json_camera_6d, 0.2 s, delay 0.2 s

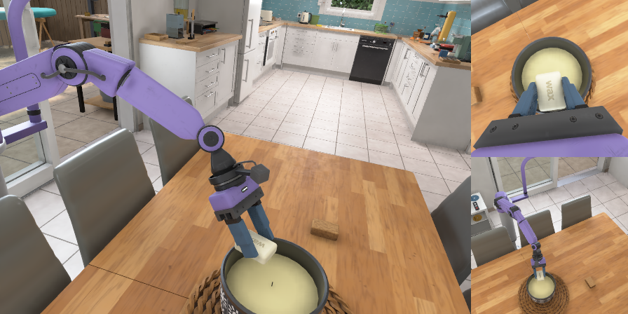R 42 163 601, 41 91 9, -57 33 -75, 49. Camera 633, 9 -88 -47
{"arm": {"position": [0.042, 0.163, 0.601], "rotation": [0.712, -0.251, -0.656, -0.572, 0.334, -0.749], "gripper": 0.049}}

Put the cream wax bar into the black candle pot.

{"arm": {"position": [0.042, 0.172, 0.604], "rotation": [0.712, -0.251, -0.656, -0.572, 0.335, -0.749], "gripper": 0.039}}
